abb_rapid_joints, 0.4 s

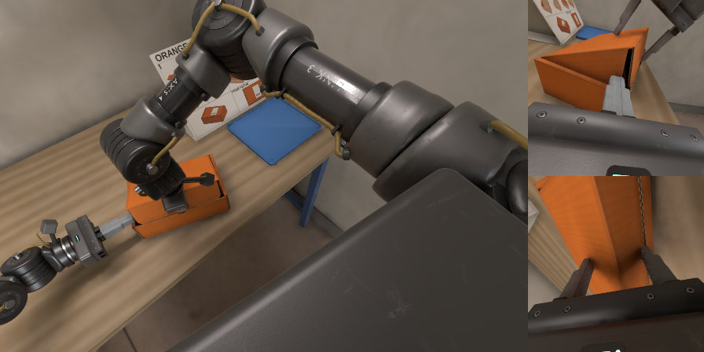R joints 96 -4 -122 99 -66 -21 113, 522 -31 118, 39 -6 -92, -90 16 -40, 73. L joints 59 38 -111 77 20 40 -118, 533 105 92, 13 -98 -13, -99 -13 -1, 0. Torso joints 803. Base. Camera 108 -38 688, 49 -30 -82, -53 -85 0
T_ROB_R: MoveAbsJ [95.7,-4.3,-121.8,98.7,-65.9,-20.8,113.1], vmax, fine, tool0;
T_ROB_R: g_MoveTo 73.0;
T_ROB_L: MoveAbsJ [58.6,38.1,-110.6,77.2,20.4,39.8,-118.0], vmax, fine, tool0;
T_ROB_L: g_MoveTo 0.0;
Set_torso [803.1];
Set_base [0.0,0.0,0.0];

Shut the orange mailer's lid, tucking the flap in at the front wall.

T_ROB_R: MoveAbsJ [94.7,-0.4,-117.0,92.2,-64.2,-2.2,102.3], vmax, fine, tool0;
T_ROB_R: g_MoveTo 108.2;
T_ROB_L: MoveAbsJ [61.7,39.4,-111.4,77.4,17.9,42.3,-117.1], vmax, fine, tool0;
Set_base [0.1,0.0,0.0];
